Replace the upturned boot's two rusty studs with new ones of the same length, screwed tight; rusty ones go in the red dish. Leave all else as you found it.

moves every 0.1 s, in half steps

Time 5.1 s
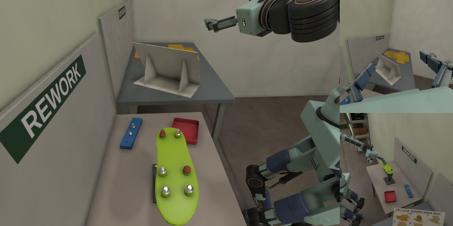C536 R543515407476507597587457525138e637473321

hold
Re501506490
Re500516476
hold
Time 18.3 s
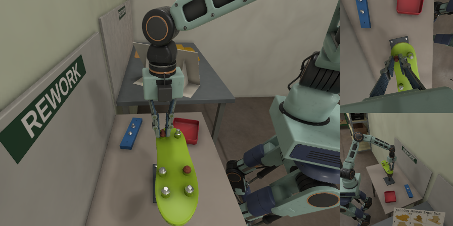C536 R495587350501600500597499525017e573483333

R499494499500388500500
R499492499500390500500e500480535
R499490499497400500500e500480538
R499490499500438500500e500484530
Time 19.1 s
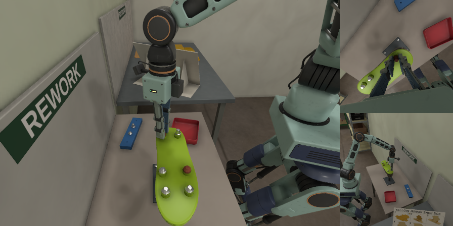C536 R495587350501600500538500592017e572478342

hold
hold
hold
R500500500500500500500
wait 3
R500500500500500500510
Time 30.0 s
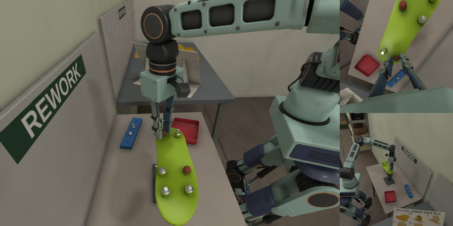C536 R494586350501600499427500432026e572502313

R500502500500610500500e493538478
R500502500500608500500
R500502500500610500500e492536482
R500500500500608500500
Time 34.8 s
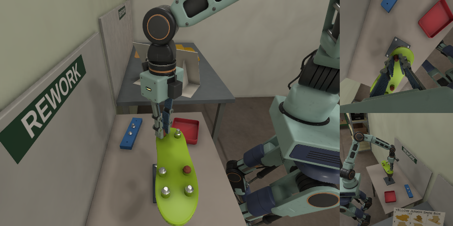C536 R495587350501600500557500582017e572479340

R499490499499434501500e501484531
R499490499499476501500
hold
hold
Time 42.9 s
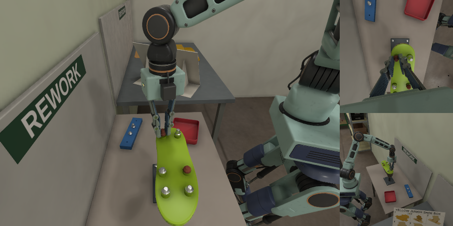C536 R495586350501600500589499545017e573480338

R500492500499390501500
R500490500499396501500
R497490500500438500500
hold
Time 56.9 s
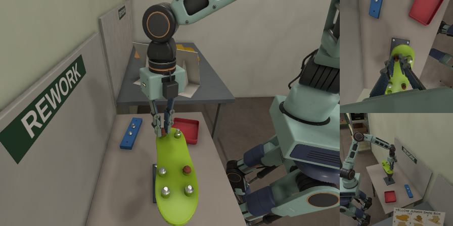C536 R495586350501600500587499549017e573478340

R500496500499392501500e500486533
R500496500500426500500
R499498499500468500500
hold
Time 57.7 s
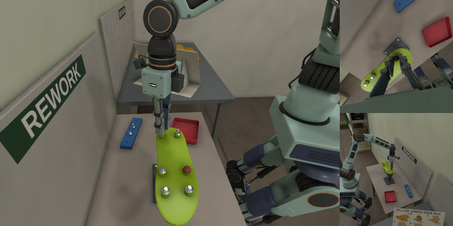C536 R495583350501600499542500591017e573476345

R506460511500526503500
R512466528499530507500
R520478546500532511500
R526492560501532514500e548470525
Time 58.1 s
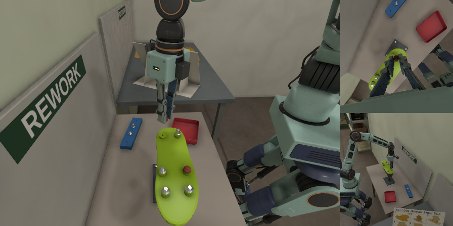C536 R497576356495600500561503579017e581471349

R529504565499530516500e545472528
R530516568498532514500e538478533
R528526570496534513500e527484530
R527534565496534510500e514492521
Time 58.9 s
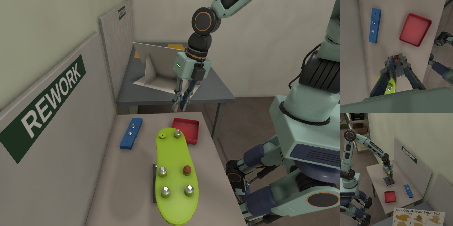C536 R509589385480598501590518539017e586466358

R523556557494534500500e458516504
R523560557496536499500e448520506
R520560554494536497500e444524511
R520564554494534497500e438528517
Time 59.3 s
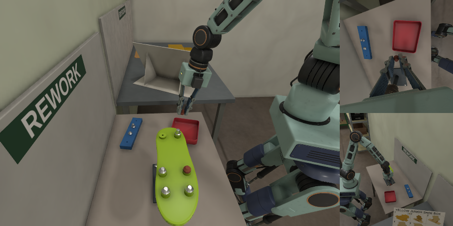C536 R514602397482598502598518512017e575470360

R519564553494534497500e437530521
R519566553496534496500
R518566552496534496500
R516564548497532494500
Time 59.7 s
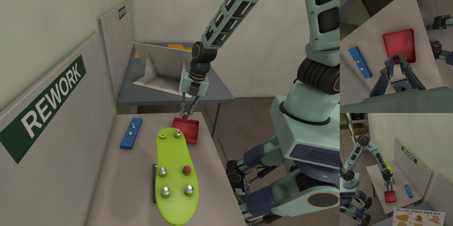C536 R517615408485599502598515489017e561478366

R514556540497528494500
R511540529498522496500e464532516
R508524518500514500500e478520507
R505512507500506500500e489510503
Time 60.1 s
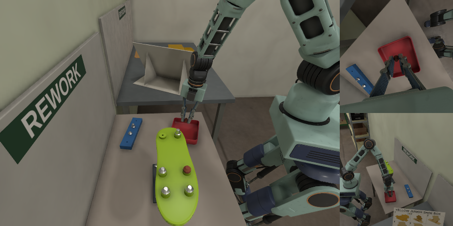C536 R520626416489599503594512469017e552485370

hold
hold
R500498500
R500500500
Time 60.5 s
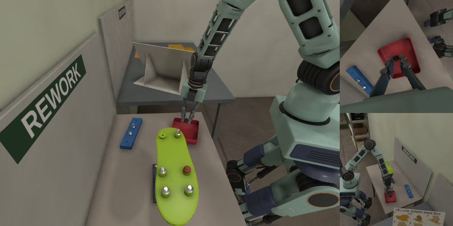C536 R520627416489599503594512468017e551485370

R500506500
R500516500
R500528500
R500536500
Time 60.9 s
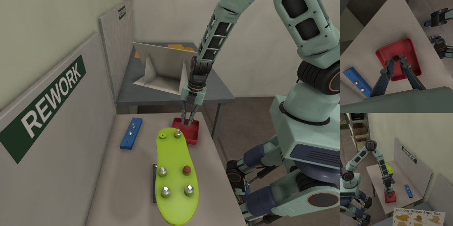C536 R520631416489599503594511469017e549487372

R500532500
R500524500
R499516501
R500512500500500500512
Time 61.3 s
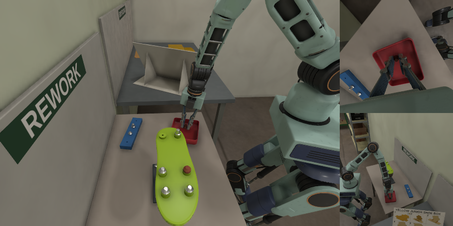C536 R520636416489599503594511469017e547490376

hold
hold
hold
hold
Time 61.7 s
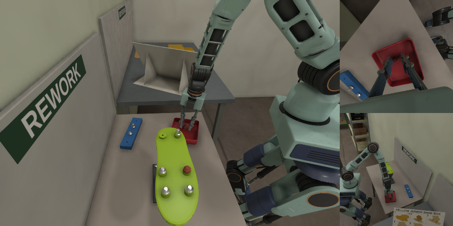C536 R520637416489599503594511469030e546490376

hold
hold
hold
hold
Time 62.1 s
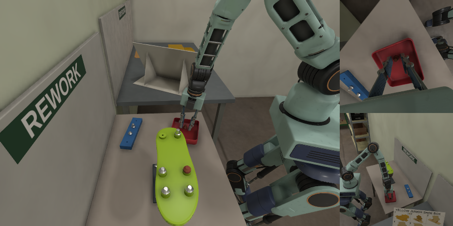C536 R520637416489599503594511469030e546490376

hold
hold
hold
hold
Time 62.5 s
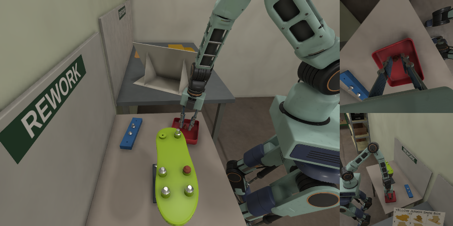C536 R520637416489599503594511469030e546490376

hold
hold
hold
hold
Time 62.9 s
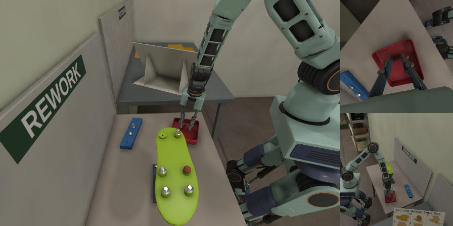C536 R520637416489599503594511469030e546490376

R500488500
R501472499e515484481
R503454497501500501500e526474472
R497442497e534466469
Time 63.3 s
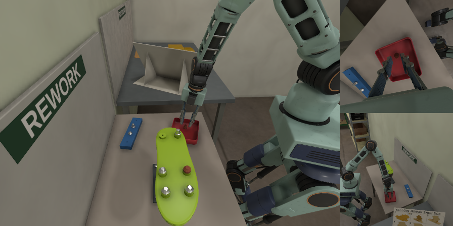C536 R520629416488599503594512468030e550487373

R472448495502500507500e529474475
R443460497503500511500
R419476496503500514500
R405488497505500515500
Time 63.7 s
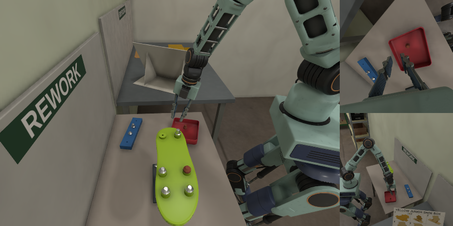C536 R507622415480598506593521469030e554483368

R398494495503500511500e474528481
R396496494e464542472
R392496496499500499500e454556471
R395496498497500492500e448568477
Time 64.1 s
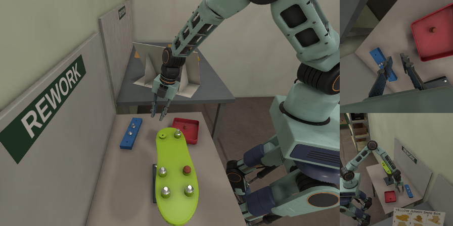C536 R483620414479598506592522469030e545493363

R394496497495500485500e442584489
R394498497493500478500e438598514
R405508499493500478500e441604538
R418518500494500480500e448604553
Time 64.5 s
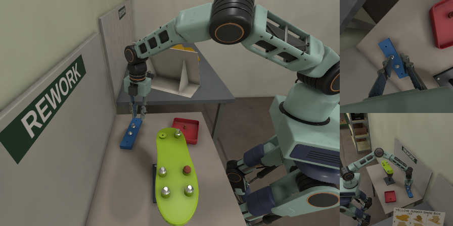C536 R462621414497600502595504468030e532514365

R446524499494500489500e466578545
R473526500497498497500
R490514499499498501500
hold
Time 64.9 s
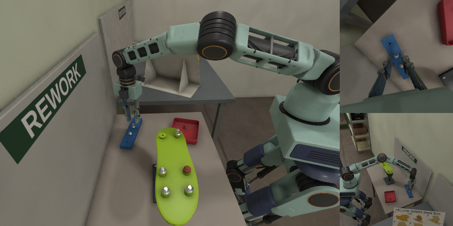C536 R457626414501600500595499469030e527526372

R497500500
hold
hold
R499506499
R500514497
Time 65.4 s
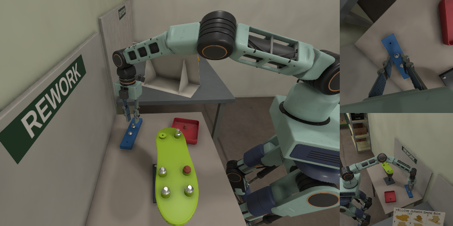C536 R456626413500600500595499469030e527526372

R501522499
R500526500
R499524501
R499520501
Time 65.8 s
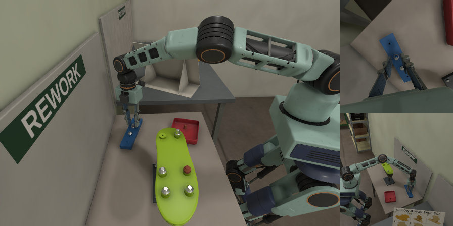C536 R456631413501600500595499469030e526529372

R500514500
R501512499
hold
R500502500
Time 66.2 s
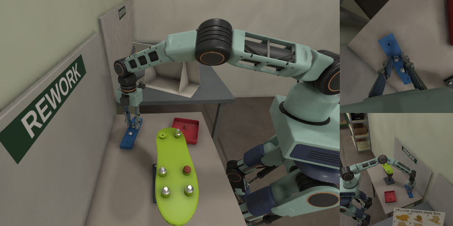C536 R457634413501600500595499469030e526530372

hold
R500500500500500500483
hold
hold
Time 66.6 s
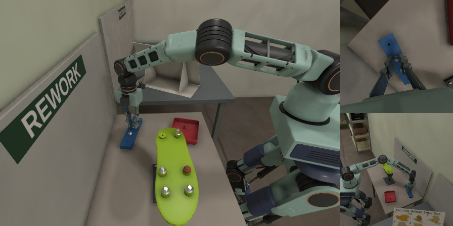C536 R457634413501600500595499469018e526530372

hold
hold
hold
R500500500500502500494
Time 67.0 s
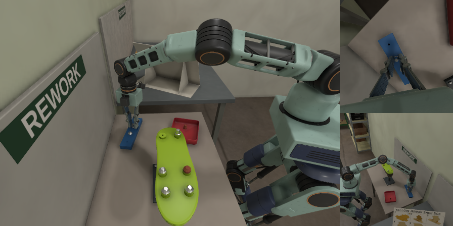C536 R457634413501600500595499469018e526530372

hold
hold
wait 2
R500488500500498500500
R501472499500494500500
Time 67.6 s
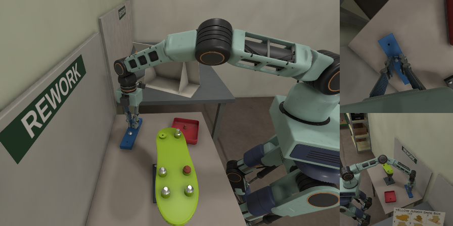C536 R457633413500600500595499468018e526530372

R507448490500490503500
R515430478500484506500e523434464
R525420458502480513500
R535426442503476517500
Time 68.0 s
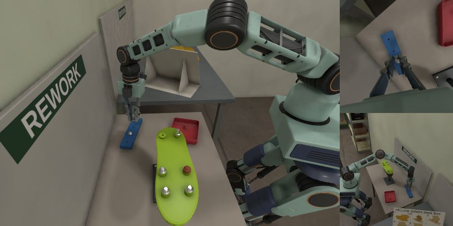C536 R460619408494600500598506479018e532515365

R541430435503474517500
R544430432503474514500
R545434430505474510500e575418455
R544436429506476508500e576430456
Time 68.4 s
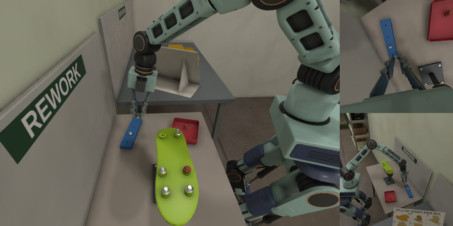C536 R469604393482598500598518500018e548493354

R544438429506476505500e576438465
R545438428504474501500e575444472
R544440426504474498500
R542442425505474494500
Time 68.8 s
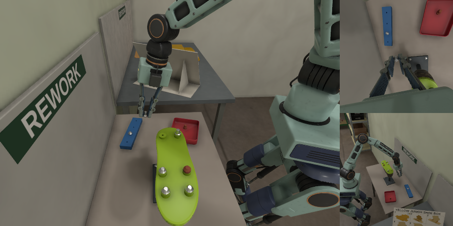C536 R479590377478598500596522520018e566479347

R541444423505476488500
R541446423504476484500
R541454423503474479500
R537466428502472477500e509502481
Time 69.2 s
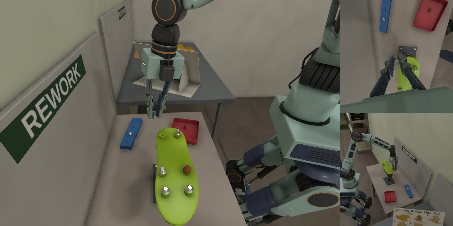C536 R488580362486599500592513536018e576474345

R529488439501470479500
R522508455499470483500
R513524474500474492500
R505532488500478497500
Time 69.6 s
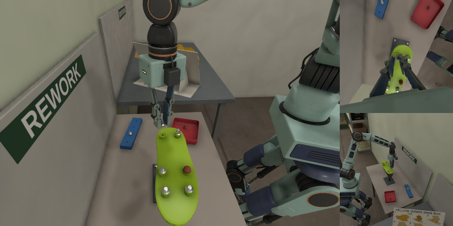C536 R494578351500600500583500556018e575476342

R503530497499484499500
R499524501500488500500
R499512501
hold
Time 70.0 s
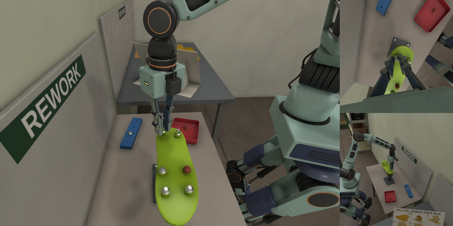C536 R495584350501600500576500565018e573477342

hold
hold
R500502500
R500506500
R500508500
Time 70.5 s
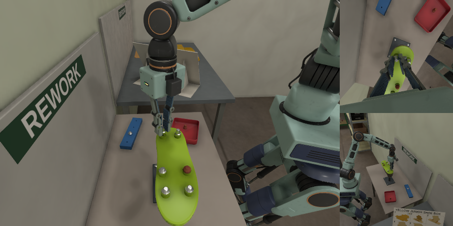C536 R495585350501600500576500565018e573477342

R500508500
R500508500
R500506500
hold
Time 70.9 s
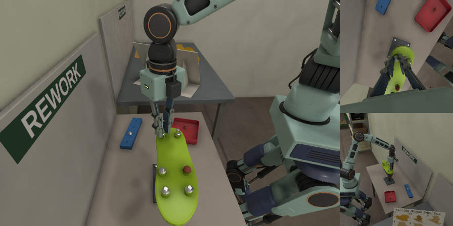C536 R495586350501600500576500565018e572477342

R500504500500508500500
R500504500500546500500e499512480
R500504500500588500500
R500504500500606500500e501520463
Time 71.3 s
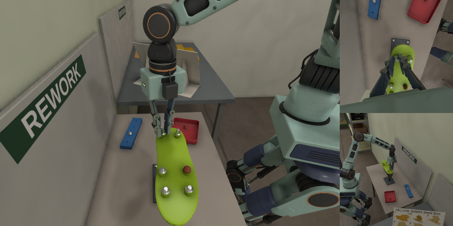C536 R495586350501600500593499536018e573479338

R500504500500608500500
R500504500500612500500e501524460
R500504500500610500500
R500504500500610500500e500530459
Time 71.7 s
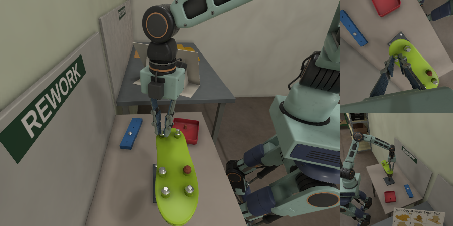C536 R495586350501600499590499456018e573484330

R500504500500610500500
R500504500500612500500e498532460
R500504500500612500500
R500504500500612500500e497538462
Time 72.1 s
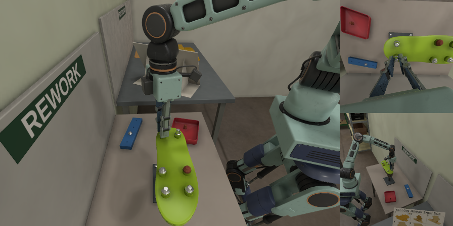C536 R495586350500600499528499404018e573490322

R500504500500612500500
R500504500500612500500e495538468
R500504500500612500500
R500504500500610500500e493540472
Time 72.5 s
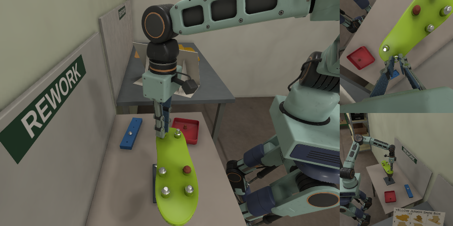C536 R494586350500600499447499415018e572498315

R500504500499612499500
R500504500500610500500e492540476
R500504500500612500500
R500504500500610500500e492538479
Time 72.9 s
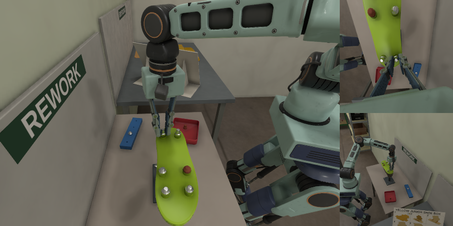C536 R494586350500600499401500483018e571506310

R500504500500610500500
R500502500500610500500e494538483
R500502500500612500500
R500500500500612500500e494534486
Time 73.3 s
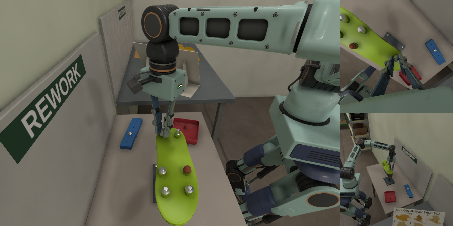C536 R494586350500600499421501561018e570514307

R500498500500612500500
R500496500501608499500e493530490
R500496500500610500500
R500494500500610500500e491528495
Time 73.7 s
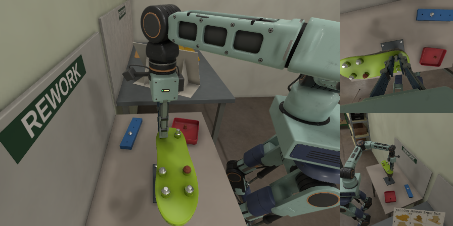C536 R494586350500600499493501600018e569520304

R500492500500602500500
R500492500500562500500
R500492500500522500500
hold
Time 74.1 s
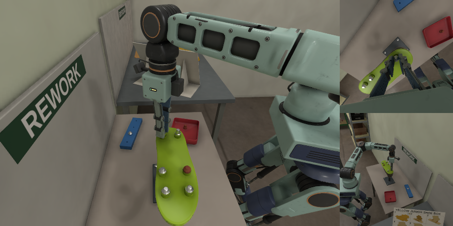C536 R494586350500600499541501591018e568524304

hold
R500500500
hold
hold
hold
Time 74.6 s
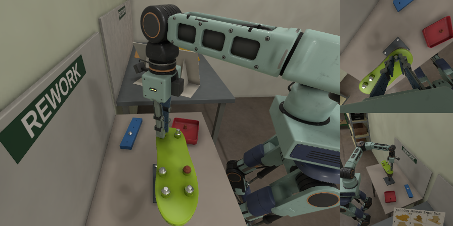C536 R494586350500600499541501591018e568523304

hold
hold
hold
hold
R500500500500500500510
R500500500500500500507
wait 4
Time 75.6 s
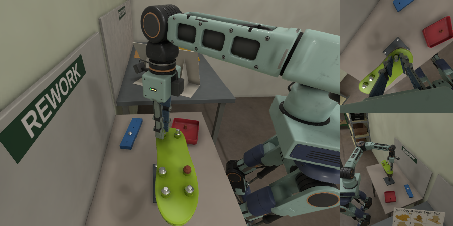C536 R494586350500600499541501591025e568523304

hold
R500498500500472500500
R500494500500426500500e503480506
R500494500500398500500
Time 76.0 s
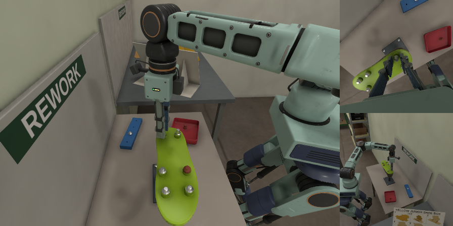C536 R494585350500600499516501599025e568521304

R500498500500390500500e507472507
R500500500500392500500
R500500500500390500500e507470510
R500500500500392500500
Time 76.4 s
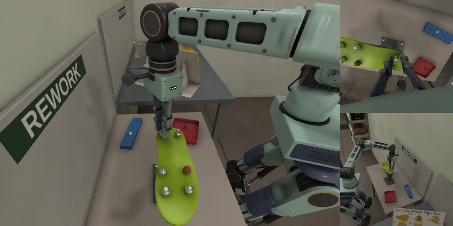C536 R494585350500600499438501578025e569515306

R500500500500392500500e508468512
R500500500500390500500
R500500500500390500500e508468515
R500500500500390500500
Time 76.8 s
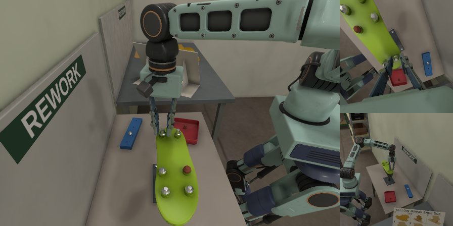C536 R494585350501600499400501506025e571507310

R500500500500390500500e505466518
R500500500500390500500
R500502500500390500500e505466524
R500500500500390500500
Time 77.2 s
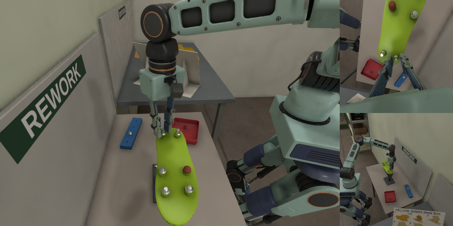C536 R494586350501600499429500430025e572499315

R499500501500392500500e505466527
R500500500500392500500
R500500500500392500500e504468528
R500500500500390500500
